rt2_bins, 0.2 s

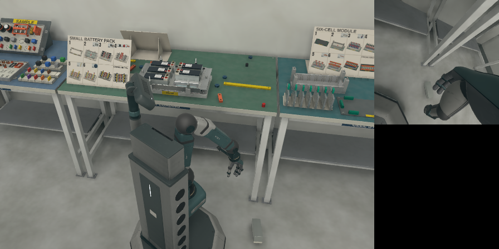R 351 -110 550, -37 3 -93, 91 -22 -36, 40, tips 15 19 124, 21 74 126, 4 74 125. Base. Camera -758 -795 1947, 57 53 -63, 67 -74 -1

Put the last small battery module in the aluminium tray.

0 128 128 114 128 128 128 150 128 128 128 128 128 128 128 128 128 128 128 128
